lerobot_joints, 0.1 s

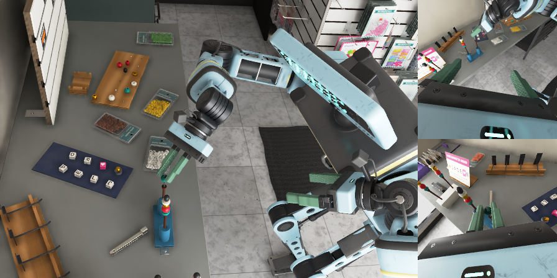R joints 134 24 -77 99 -119 63 47, 645 17 968, 67 46 -58, 57 -82 0, 17. L joints 114 62 -14 142 102 -84 17, 378 191 1072, 60 -62 -50, -79 -53 -30, 110. Torso joints 233. Base. Camera 830 684 1832, -27 -64 -72, -95 28 11
{"right_j1.pos": 133.7, "right_j2.pos": 24.1, "right_j3.pos": -77.5, "right_j4.pos": 99.1, "right_j5.pos": -119.4, "right_j6.pos": 63.5, "right_j7.pos": 46.8, "right_grip.pos": 16, "left_j1.pos": 114.0, "left_j2.pos": 61.6, "left_j3.pos": -14.5, "left_j4.pos": 141.6, "left_j5.pos": 102.4, "left_j6.pos": -84.1, "left_j7.pos": 16.9, "left_grip.pos": 100, "t1.pos": 233.0, "forward.pos": 0.0, "left.pos": 0.0, "turn_left.pos": 0.0}

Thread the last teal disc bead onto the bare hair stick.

{"right_j1.pos": 131.9, "right_j2.pos": 24.9, "right_j3.pos": -78.8, "right_j4.pos": 100.7, "right_j5.pos": -122.0, "right_j6.pos": 62.0, "right_j7.pos": 48.4, "right_grip.pos": 11, "left_j1.pos": 114.2, "left_j2.pos": 61.5, "left_j3.pos": -14.5, "left_j4.pos": 141.5, "left_j5.pos": 102.5, "left_j6.pos": -84.2, "left_j7.pos": 16.9, "left_grip.pos": 100, "t1.pos": 232.5, "forward.pos": 0.2, "left.pos": -0.1, "turn_left.pos": 0.0}
